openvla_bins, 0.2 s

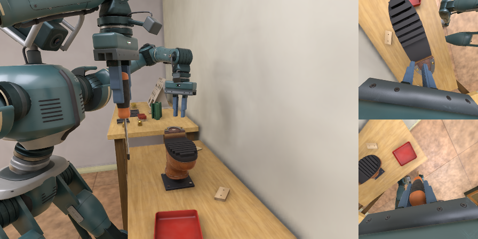R -120 -50 495, 3 97 24, -20 24 -95, 27. L 0 -22 887, -5 98 17, -91 -12 39, 20. Base. Camera 469, -3 -97 -23

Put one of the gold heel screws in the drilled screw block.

128 128 128 128 128 128 0 131 141 151 135 117 115 46 128 128 128
